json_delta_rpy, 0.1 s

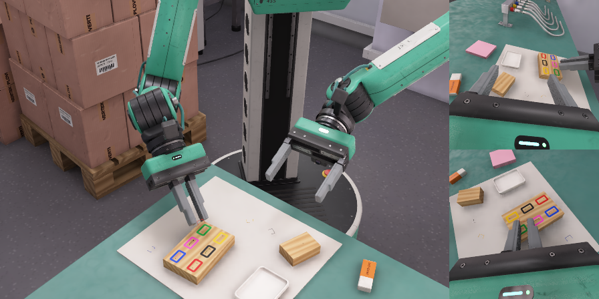R 675 -310 53, 73 30 -61, 40 -92 2, 12. L 672 -135 107, 69 -64 -34, -68 -74 0, 88. Camera 1404 -353 751, -79 10 -60, 13 99 0

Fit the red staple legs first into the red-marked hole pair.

{"right": {"position": {"x": 4.5, "y": -0.5, "z": 0.3}, "rotation": {"roll": -1.8, "pitch": 3.5, "yaw": 1.6}, "grip": 0.09}}
